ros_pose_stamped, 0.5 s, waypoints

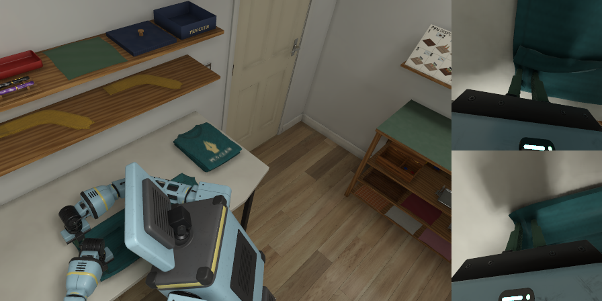R 622 -79 17, 1 0 -100, -61 -79 -1, 19. L 470 33 16, 0 0 -100, -62 -78 1, 19. Base. Camera -44 642 1456, 5 -71 -70, -99 -15 8
right_pose: {position: {x: 0.6223, y: -0.0792, z: 0.0168}, orientation: {x: -0.947, y: 0.321, z: -0.002, w: 0.002}}
right_gripper: {position: 0.0192}
left_pose: {position: {x: 0.4698, y: 0.0327, z: 0.0164}, orientation: {x: 0.945, y: -0.328, z: -0.001, w: 0.003}}
left_gripper: {position: 0.0194}
base: {forward: 0.0000, left: 0.0000, turn_left: 0.000}

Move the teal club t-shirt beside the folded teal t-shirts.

right_pose: {position: {x: 0.6186, y: -0.0836, z: 0.0126}, orientation: {x: -0.947, y: 0.321, z: 0.000, w: 0.004}}
right_gripper: {position: 0.0061}
left_pose: {position: {x: 0.4668, y: 0.0288, z: 0.0126}, orientation: {x: 0.945, y: -0.327, z: 0.000, w: 0.002}}
left_gripper: {position: 0.0066}
base: {forward: -0.0001, left: 0.0001, turn_left: 0.000}
